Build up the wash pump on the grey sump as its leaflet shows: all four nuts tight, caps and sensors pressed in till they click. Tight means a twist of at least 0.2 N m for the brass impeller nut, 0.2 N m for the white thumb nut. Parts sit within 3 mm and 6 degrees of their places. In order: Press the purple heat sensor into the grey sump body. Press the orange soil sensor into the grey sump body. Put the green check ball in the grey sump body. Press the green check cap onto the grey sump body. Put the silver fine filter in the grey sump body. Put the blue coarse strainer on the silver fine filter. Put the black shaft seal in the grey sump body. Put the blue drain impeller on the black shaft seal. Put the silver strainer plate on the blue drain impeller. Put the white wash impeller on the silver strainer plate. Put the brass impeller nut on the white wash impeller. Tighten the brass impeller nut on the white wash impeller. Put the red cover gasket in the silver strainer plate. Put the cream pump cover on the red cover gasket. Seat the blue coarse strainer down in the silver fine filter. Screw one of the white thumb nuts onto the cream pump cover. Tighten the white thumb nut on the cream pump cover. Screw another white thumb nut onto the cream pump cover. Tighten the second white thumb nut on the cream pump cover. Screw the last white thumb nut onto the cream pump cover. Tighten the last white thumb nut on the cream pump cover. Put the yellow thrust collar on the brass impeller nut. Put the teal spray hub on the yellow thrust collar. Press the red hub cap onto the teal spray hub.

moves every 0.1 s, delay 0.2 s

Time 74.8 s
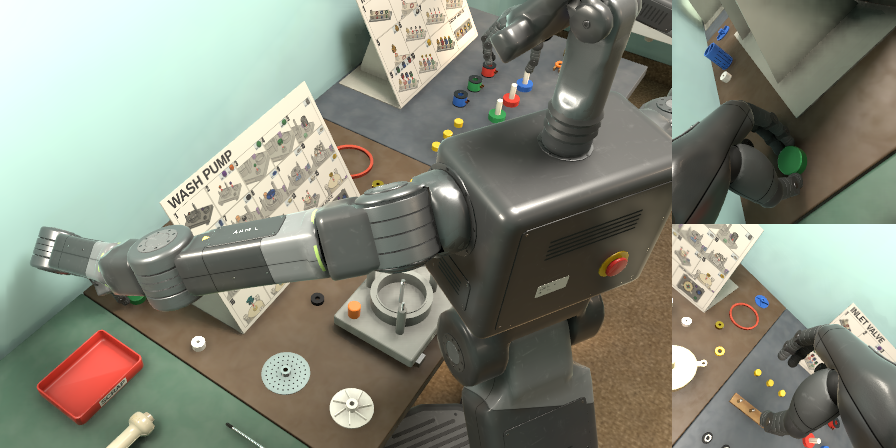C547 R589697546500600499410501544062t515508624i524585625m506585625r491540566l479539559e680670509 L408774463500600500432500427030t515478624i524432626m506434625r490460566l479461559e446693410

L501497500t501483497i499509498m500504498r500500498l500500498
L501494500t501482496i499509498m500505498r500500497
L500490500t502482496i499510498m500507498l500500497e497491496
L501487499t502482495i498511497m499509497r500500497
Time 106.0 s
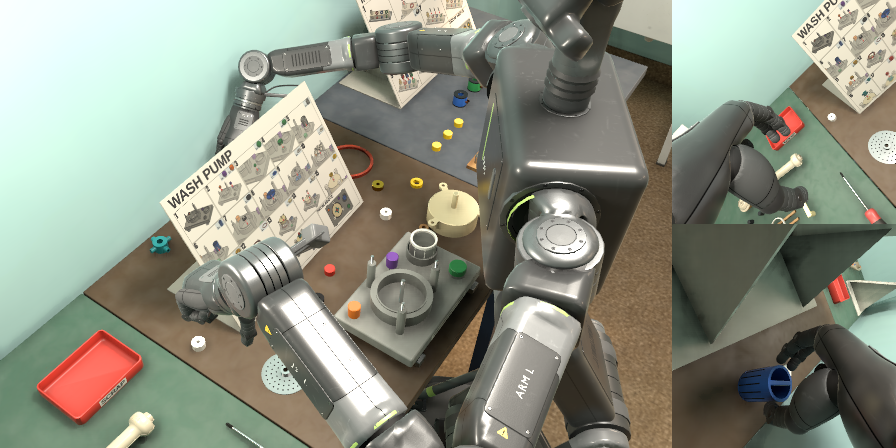C547 R450763541473596502491499400047t515518624i524579625m506579625r490540565l479539559e537699560 L468697391500600500571500430062t515492624i524415625m506414625r490460566l479461559e533667316

Rt500505500
Rt500504500i500495500m500495500
Rt500504500i500495500m500495500
Ri500495500m500495500
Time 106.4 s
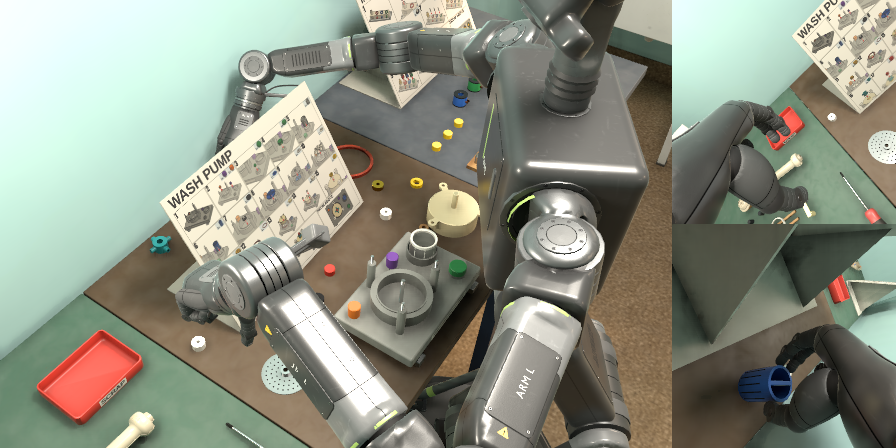C547 R450763541473596502491499400041t515519624i524575625m506575625r490540566l479539560e537699560 L467697391500600500571500430062t515492624i524415625m506414625r490460566l479461559e533667316

Rt500499500i500501500m500495500
Rt500503499i500498499m500499499
Rt501511498i499495499m500497499r500500498l500500498
R501497500t501518497i499492499m500495498r500500497
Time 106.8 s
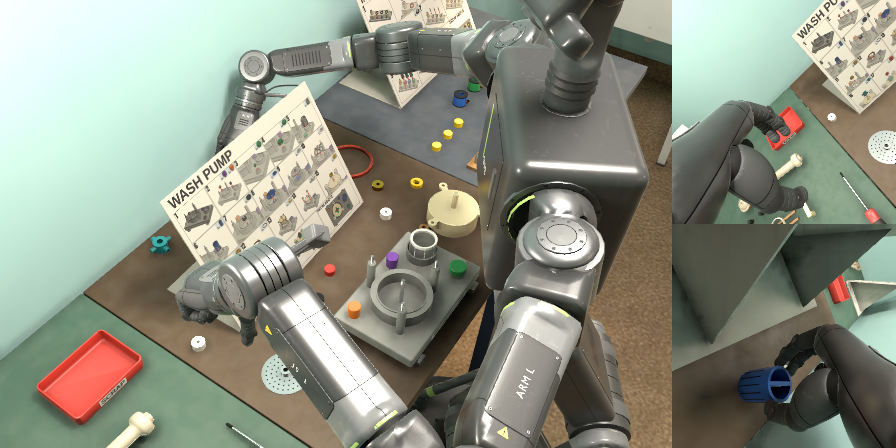C547 R450763541473596502491499400038t515519625i524573625m506571626r490540566l479539560e537699561 L468697391500600500571500430062t515492624i524415625m506414625r490460566l479461559e533667316

R501493500t501513498i499494499m500495499l501500497e501494503
R501489500i499492499r500500497l501501497
R501486500m500494498r500500497
R501486500t501512497r500500497l500500498
